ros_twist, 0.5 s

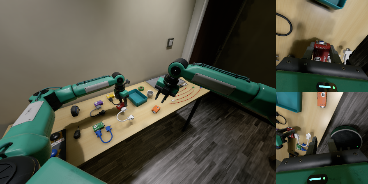R 578 53 229, 4 26 -97, -11 -96 -26, 30. L 600 311 89, -5 -12 -99, -38 -91 13, 44. Camera 138 31 597, 75 27 -60, 34 -94 0

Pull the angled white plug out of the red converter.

right_twist: {linear: {x: -0.070, y: 0.141, z: -0.056}, angular: {x: 0.90, y: -0.23, z: -0.40}}
right_gripper: {position: 0.030}
left_twist: {linear: {x: 0.001, y: -0.032, z: 0.048}, angular: {x: -0.32, y: 0.17, z: -0.21}}
left_gripper: {position: 0.031}
